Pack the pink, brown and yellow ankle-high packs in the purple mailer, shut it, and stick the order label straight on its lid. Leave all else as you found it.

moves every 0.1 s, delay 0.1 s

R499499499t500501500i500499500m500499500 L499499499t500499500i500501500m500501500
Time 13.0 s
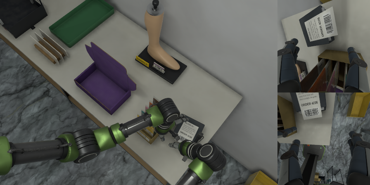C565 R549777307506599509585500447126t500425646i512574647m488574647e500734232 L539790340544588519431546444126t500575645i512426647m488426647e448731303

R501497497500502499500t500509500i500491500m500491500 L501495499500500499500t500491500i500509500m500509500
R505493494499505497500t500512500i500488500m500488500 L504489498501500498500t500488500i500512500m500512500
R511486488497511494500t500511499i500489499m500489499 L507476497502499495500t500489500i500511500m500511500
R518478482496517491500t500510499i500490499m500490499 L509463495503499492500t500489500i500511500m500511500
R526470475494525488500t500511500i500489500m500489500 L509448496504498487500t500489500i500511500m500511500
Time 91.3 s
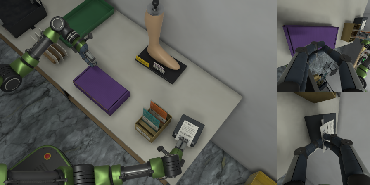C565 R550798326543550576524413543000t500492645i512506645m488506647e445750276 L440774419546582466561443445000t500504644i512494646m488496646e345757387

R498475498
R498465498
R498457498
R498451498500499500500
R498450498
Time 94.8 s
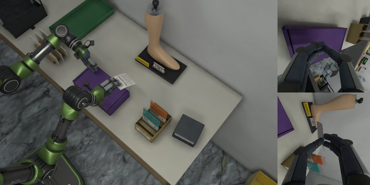C565 R469758382566533568524406523000t500492644i512507646m488505646e396771288 L440787419546582466561443445000t500504644i512494646m488496646e344758385

R440537531493496506500
R447535526494496504500
R456533522496496503500
R469528514
R480523509
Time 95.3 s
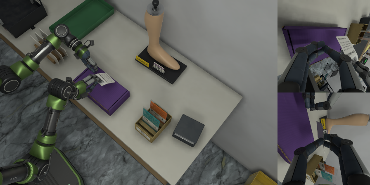C565 R445774394560544567529410533000t500492644i512507646m488505646e390772289 L440787419546582466561443445000t500504644i512494646m488496646e344758385

R490515503500499500500
R496510501501499499500
hold
hold
hold
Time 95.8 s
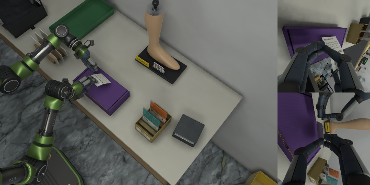C565 R440781397558544568529410533000t500492644i512507646m488505646e388772287 L440787419546582466561443445000t500504644i512494646m488496646e344758385

hold
Rt500504499i500494498m500493497
hold
R501500498
L500499498
hold
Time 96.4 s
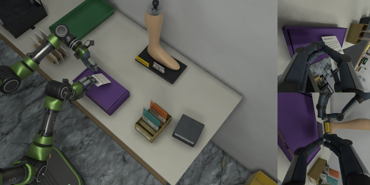C565 R440781397558544568529410533000t500492645i512506646m488504646e388772287 L440787419546582466561443445000t500504644i512494646m488496646e344758385

hold
hold
R500499498499499500500 L500499499
R501499498499499499500 L501499499
R501500498499497498500 L502499498
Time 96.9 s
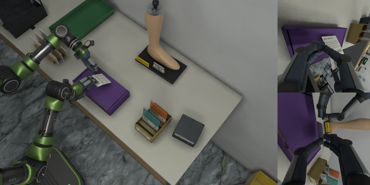C565 R440781396558544569528410534000t500492645i512506646m488504646e388772287 L440787419546582466561443445000t500504644i512494646m488496646e344758385

R502503497499497497500 L503500497
R502508497499497498500 L503501496
R501513497499498498500 L504502494
R500517498 L505503492
R499519498499499500500 L506504490
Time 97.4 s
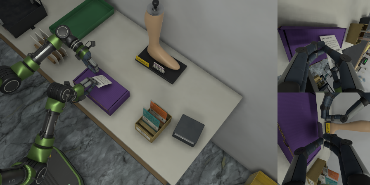C565 R441785396557543570524410536000t500492645i512506646m488504646e388773285 L442788417546582466561443445000t500504644i512494646m488496646e344758385

R498520497497500502500 L509505486
R498519496494500505500 L512506482
R497517496492500507500 L515507479
R497514497490500509500 L515509479
R498511498489500510500 L513510481
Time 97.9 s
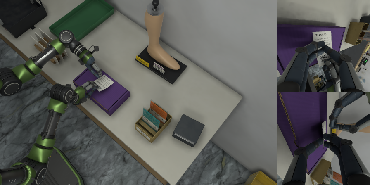C565 R440793395554551567529414542000t500492645i512506646m488504646e388773285 L446791412546582466561443445000t500504644i512494646m488496646e346758382

R499508499489500510500t500505498m500494498 L509512484
R500506499490500509500 L506513488
R500504499492500507500 L503515491
R500502500494500505500 L501516494
L500517495
